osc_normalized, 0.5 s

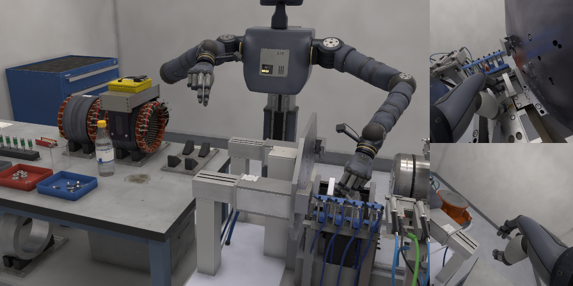R 704 -89 352, 44 9 -89, 87 19 45, 33, tips 15 23 124, 24 70 126, 6 71 126, -10 41 66, -21 39 59. L 650 340 84, 20 -34 -92, -98 -2 -20, 13, tips 14 -33 124, 24 -61 125, 6 -61 125, -10 -43 56, -22 -42 51. Camera 1824 358 668, -88 -32 -36, -34 94 0

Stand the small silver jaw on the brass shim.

[0.000, 0.000, 0.000, 0.000, 0.000, 0.000, 0.32, 0.000, 0.000, 0.000, 0.000, 0.000, 0.000, 0.000, 0.000, 0.000, 0.000, 0.000, 0.000, 0.000, 0.000, 0.000, -0.001, 0.006, -0.077, 0.000, 0.000, 0.000, 0.99, 0.000, 0.000, 0.000, 0.000, 0.000, 0.000, 0.000, 0.000, 0.000, 0.000, 0.000, 0.000, 0.000, 0.000, 0.000]
